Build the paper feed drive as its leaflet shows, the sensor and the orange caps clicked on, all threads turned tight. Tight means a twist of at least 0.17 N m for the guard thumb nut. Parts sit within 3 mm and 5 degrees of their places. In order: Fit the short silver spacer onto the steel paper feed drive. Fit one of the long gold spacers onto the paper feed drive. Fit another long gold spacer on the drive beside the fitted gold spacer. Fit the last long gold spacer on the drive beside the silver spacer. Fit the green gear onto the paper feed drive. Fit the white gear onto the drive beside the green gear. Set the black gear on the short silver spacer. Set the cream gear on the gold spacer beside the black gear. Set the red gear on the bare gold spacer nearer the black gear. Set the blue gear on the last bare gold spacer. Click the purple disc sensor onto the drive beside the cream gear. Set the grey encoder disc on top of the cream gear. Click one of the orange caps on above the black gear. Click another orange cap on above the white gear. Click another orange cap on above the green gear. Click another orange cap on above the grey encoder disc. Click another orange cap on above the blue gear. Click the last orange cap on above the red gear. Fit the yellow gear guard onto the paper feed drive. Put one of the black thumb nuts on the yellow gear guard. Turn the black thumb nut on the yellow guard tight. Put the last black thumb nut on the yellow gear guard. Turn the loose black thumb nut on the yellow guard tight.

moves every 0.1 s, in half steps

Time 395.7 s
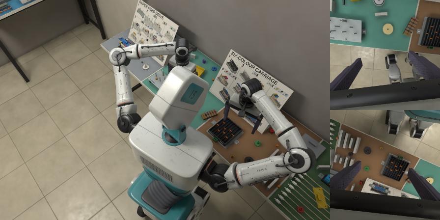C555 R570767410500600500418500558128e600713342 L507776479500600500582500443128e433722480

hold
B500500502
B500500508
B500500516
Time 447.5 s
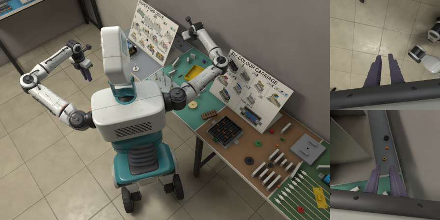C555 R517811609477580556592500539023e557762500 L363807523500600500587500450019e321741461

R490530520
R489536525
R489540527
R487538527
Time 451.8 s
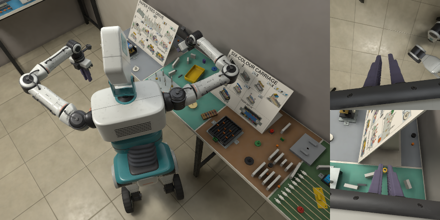C555 R506808582465579550581499559012e569763483 L363807523501600500587499450019e321741461

R452502395498464500500
R452502395498466502500
R452502395498466500500
R452502393498464500500
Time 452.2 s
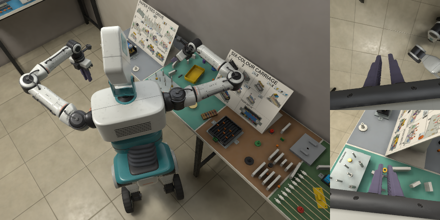C555 R494808556452579538561499579012e574763473 L363807523501600500587500450019e321741461

R452502393498464500500
R455502397498466500500
R458504402498470500500
R464506413498476500500
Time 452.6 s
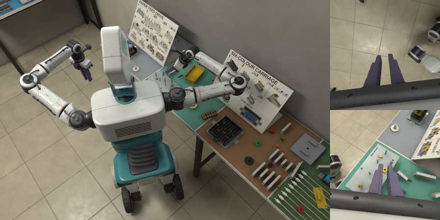C555 R485808533445580525540499592012e576764465 L363807523501600500587500450019e321741461

R474510440498486500500
R485512466
R493508487
hold
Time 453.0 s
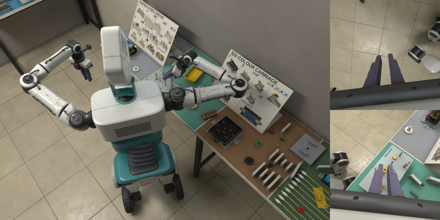C555 R481810524443580521534500594012e576763462 L363807523501600500587500450019e321741461

hold
R500500500
R500502500
R500512502
R499524504
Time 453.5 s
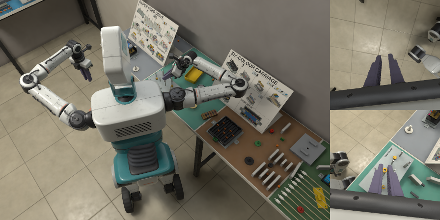C555 R481811524443580521534500594012e576763462 L363807523500600500587500450019e321741461

R499530504
R500530502
R500520500
R500514500
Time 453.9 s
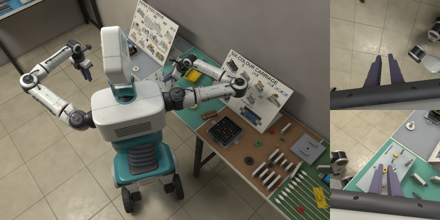C555 R481817525443580521534500594012e576763462 L363807523500600500587500450019e321741461

R500512500
R500510500
hold
hold
